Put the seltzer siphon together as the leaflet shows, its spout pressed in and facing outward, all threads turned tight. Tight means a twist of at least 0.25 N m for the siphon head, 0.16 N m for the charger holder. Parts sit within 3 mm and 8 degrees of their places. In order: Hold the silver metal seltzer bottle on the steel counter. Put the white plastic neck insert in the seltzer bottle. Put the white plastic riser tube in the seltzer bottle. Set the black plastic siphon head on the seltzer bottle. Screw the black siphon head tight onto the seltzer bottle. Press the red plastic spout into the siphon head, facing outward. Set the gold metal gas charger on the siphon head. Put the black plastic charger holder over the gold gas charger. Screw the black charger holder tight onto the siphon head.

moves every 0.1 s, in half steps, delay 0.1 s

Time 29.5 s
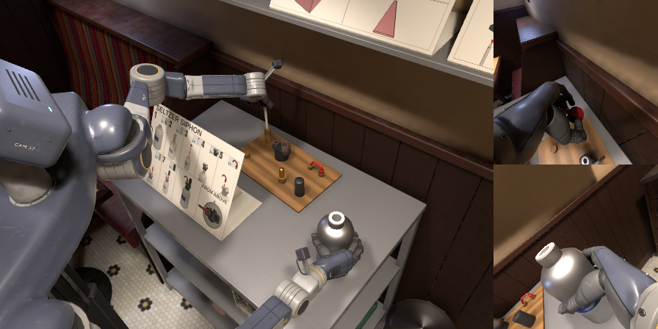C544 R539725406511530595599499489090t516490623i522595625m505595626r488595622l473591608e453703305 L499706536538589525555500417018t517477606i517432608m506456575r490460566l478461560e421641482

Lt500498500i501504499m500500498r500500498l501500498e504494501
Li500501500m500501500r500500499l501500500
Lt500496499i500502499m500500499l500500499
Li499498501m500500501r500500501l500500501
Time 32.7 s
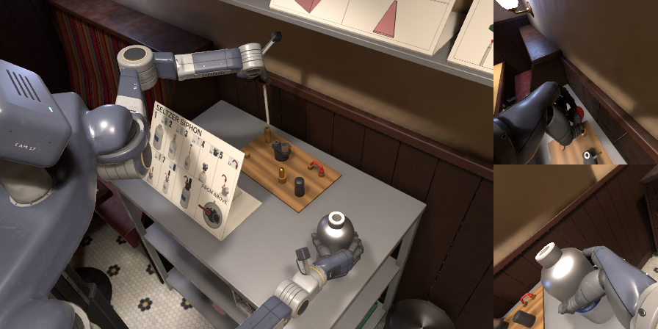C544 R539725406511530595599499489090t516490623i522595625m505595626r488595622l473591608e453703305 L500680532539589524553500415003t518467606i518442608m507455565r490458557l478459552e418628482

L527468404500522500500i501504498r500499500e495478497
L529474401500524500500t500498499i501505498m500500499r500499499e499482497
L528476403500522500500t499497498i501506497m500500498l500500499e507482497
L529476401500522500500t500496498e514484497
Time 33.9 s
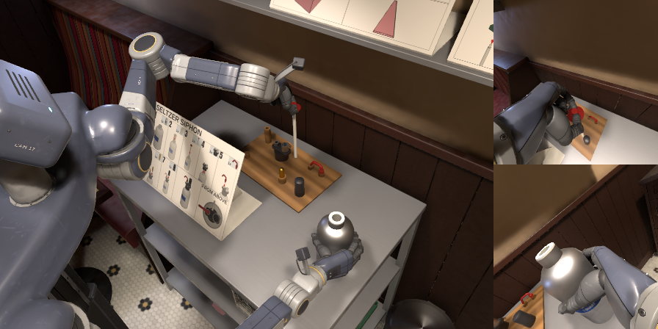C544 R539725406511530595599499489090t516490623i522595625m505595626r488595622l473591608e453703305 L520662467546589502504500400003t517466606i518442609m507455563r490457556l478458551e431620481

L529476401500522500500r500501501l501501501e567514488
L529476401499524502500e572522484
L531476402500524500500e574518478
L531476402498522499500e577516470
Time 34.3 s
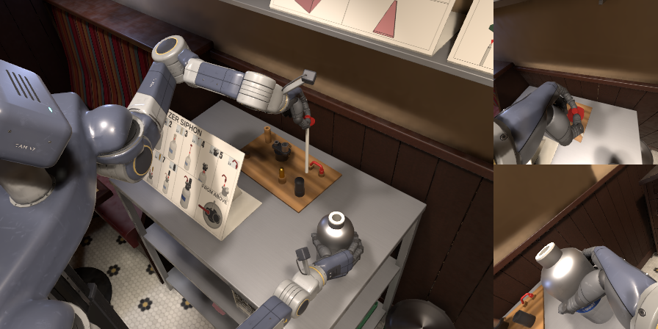C544 R539725406511530595599499489090t516490623i522595625m505595626r488595622l473591608e453703305 L527657445545589494486500401003t518467606i518442609m507455564r490458557l478459552e445622478

L529474401498522499500e576510465
L529476401500524500500e572504460
L530476404500524500500e565492455
L529478406500522500500t500497498e559484453
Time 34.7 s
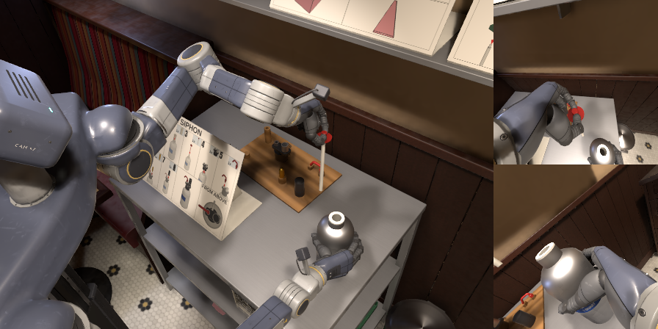C544 R539725406511530595599499489090t516490623i522595625m505595626r488595622l473591608e453703306 L533652423543589486469500405003t518467606i518442609m507455564r490458557l478459552e462624470

L525492415500518500500t500496498i501507496e548484458
L519512430498516499500t500497498i501506497m500500499r500499499l500500499e533492470
L511522459498510499500e519502484
L503526485e508510496
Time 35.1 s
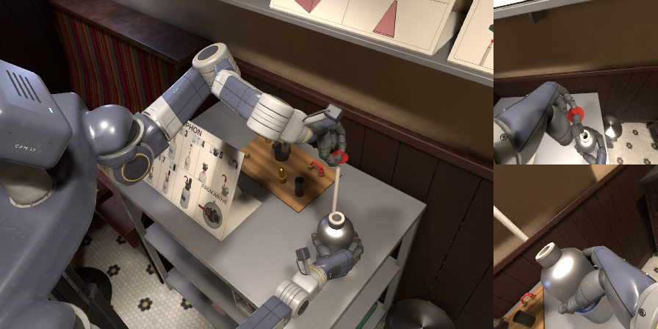C544 R539725406511530595599499489090t516490623i522595625m505595626r488595622l473591608e453703306 L538651406541589480457500410003t518467606i518442609m507455563r490457557l478459551e472621461

L499518497t500498499m500500501
Lr500501501l501500501
hold
hold
L498502499504500498500
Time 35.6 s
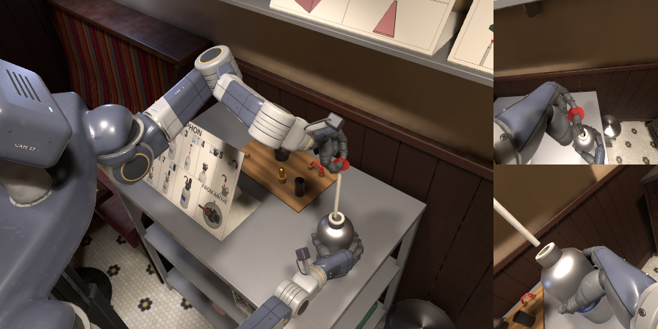C544 R539725406511530595599499489090t516490623i522595625m505595626r488595622l473591608e453703306 L539655406541589480456500410003t518467606i518442609m507455564r490458557l479459552e473622460

L498506499505500496500
L498506499
L500506500502500497500
L500508500
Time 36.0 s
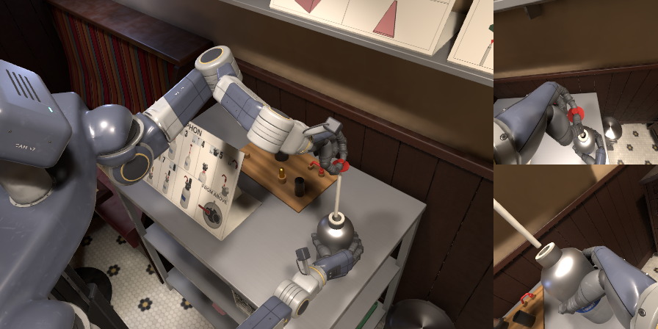C544 R539725406511530595599499489090t516490623i522595625m505595626r488595622l473591608e453703306 L539656406542589482456502410003t518467607i518442609m507455564r490458557l479459552e474622460

L498508499
L498510499
L498512499
L498512499
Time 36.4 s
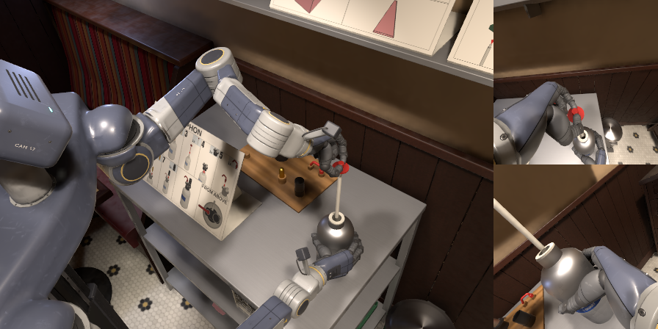C544 R539725406511530595599499489090t516490623i522595625m505595626r488595622l473591608e453703306 L539658406543588482456503410003t518467607i518442609m507455564r490458557l479459552e474623460

L498510499
hold
hold
hold
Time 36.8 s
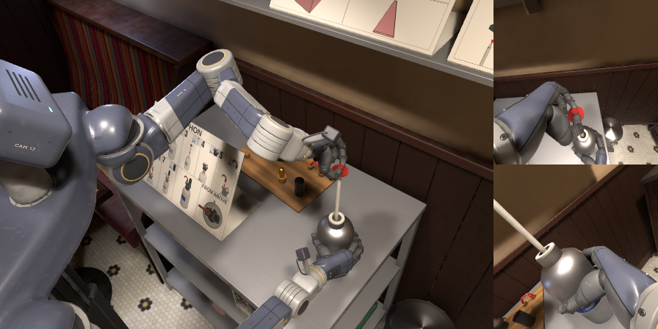C544 R539725406511530595599499489090t516490623i522595625m505595626r488595622l473591608e453703306 L539660406543588482456503410003t518467607i518442609m507455564r490458557l479459552e474625461

L501522498
L501546498e502518501
L499568497e503526499
L498584499e502542504
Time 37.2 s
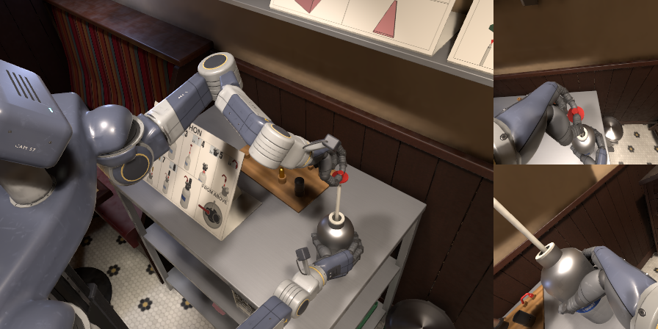C544 R539725406511530595599499489090t516490623i522595625m505595626r488595622l473591608e453703306 L539667406543588482456503410003t518467607i518442609m507455564r490458557l479459552e474627461

Rt497544502i499477500m499479498r501492500l500496501e502496501 L498592499e503546499
L498592499t499497498e501546498
L498592499e501548498
L498588499i502507496r500499499e502546494
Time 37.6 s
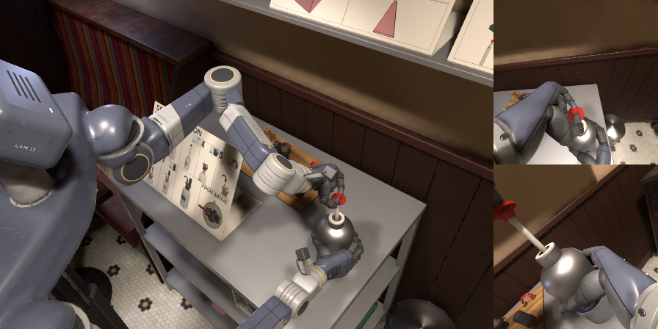C544 R539725406511530595599499489090t516490623i522595625m504595626r489595622l473590608e453703306 L539687406543588482456503410003t517467606i518442609m507455564r490458557l479459552e474636461

L498570499i501506496e502534494
L498548499t500496498i501507496m500500499l500500499
L498530499t500497499
L498518499t500498499i501506497
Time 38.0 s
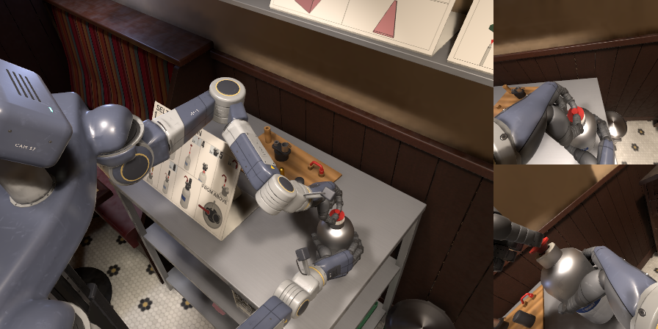C544 R539725406511530595599499489090t516490623i522595625m504595626r489595622l473590608e453703306 L539701406543588482456503410003t517467606i518442608m507455564r490457557l478459551e474644460

Lm500500501l500500501
L498502499
hold
hold
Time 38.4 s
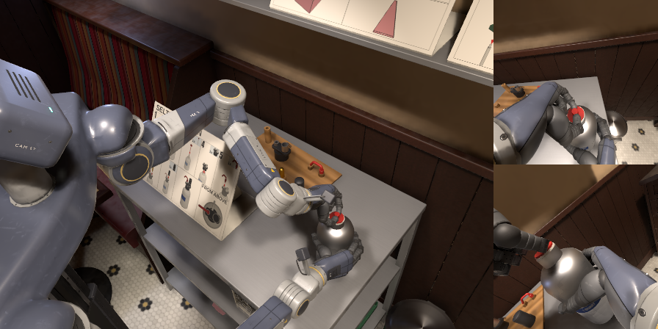C544 R539725406511530595599499489090t516490623i522595625m504595626r489595622l473590608e453703306 L539703406543588482456503410003t517467607i518443609m507455564r490457557l478459552e474646460

Li501504498
Lt500499499i500502499
L500498500t500501500i500499500
Lt500503500i500498500
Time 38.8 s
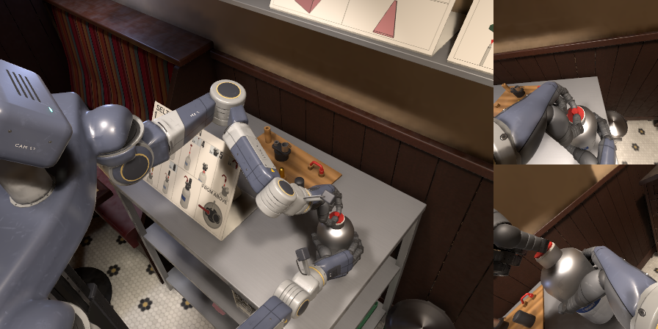C544 R539725406511530595599499489090t516490623i522595625m504595626r489595622l473590608e453703306 L539703406543588482456503410003t517467606i518442609m507455564r490457557l478459552e474646460

Lt500504500i500497499
Lt500504500i500496500
Lt499510500i498488499m500501504r500500503l500500502
Lt498515504i497481502m500501507r500502506l501503503
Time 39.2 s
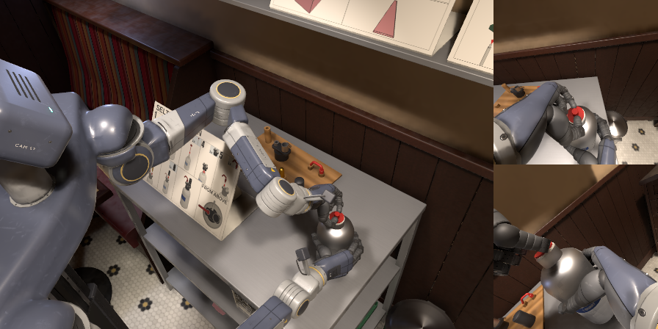C544 R539725406511530595599499489090t516490623i522595625m504595626r489595622l473590608e453703306 L539703406543588482456503410010t517472607i518437608m507455564r490457557l478459552e474646460

Lt497516512i497477514m500501507r500501503l501502505
Lt498524517i499477517m500500505r500503504
Lt499528511i500477510r500502504l500500503
Lt502519504m500500502
